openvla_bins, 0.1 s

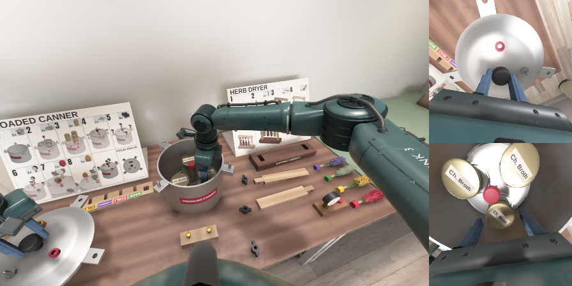R -23 94 588, 1 75 66, 19 -65 74, 79. L -411 220 386, -1 77 64, -51 55 -66, 35. Base. Camera 573, 0 -75 -66

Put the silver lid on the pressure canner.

128 115 115 128 126 128 91 128 128 128 128 128 128 0 128 128 128
